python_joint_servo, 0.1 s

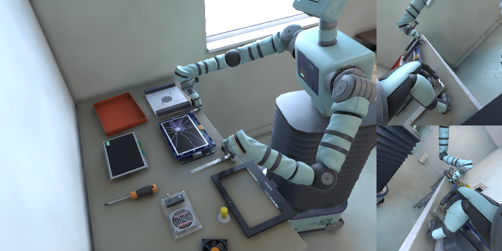R joints 68 36 -38 48 146 -110 -57, 580 -154 5, -9 26 -96, -30 91 28, 26, tips 14 12 90, 13 64 92, 5 36 62. L joints 36 40 -11 102 105 -100 -10, 499 191 0, 1 -5 -100, -28 96 -5, 24, tips 13 -14 90, 14 -65 92, 5 -36 62. Torso joints 175. Base. Camera 676 924 797, -3 -77 -64, -99 11 -8
right.servo_j([1.184, 0.637, -0.658, 0.846, 2.544, -1.925, -0.989])
right.gripper.move(0.026)
right.move_thumb(0.014, 0.012, 0.090)
right.move_index(0.013, 0.064, 0.092)
right.move_middle(0.005, 0.036, 0.062)
left.servo_j([0.628, 0.696, -0.196, 1.786, 1.830, -1.753, -0.174])
left.gripper.move(0.024)
left.move_thumb(0.013, -0.014, 0.090)
left.move_index(0.014, -0.065, 0.092)
left.move_middle(0.005, -0.036, 0.062)
torso.move(0.175)
base.move(0.000, 0.000, 0.000)

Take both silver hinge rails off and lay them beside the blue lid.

right.servo_j([1.184, 0.660, -0.651, 0.887, 2.570, -1.933, -0.950])
right.gripper.move(0.027)
right.move_thumb(0.018, 0.007, 0.086)
right.move_index(0.014, 0.064, 0.092)
right.move_middle(0.005, 0.037, 0.062)
left.servo_j([0.656, 0.733, -0.200, 1.814, 1.873, -1.766, -0.123])
left.move_middle(0.005, -0.036, 0.063)
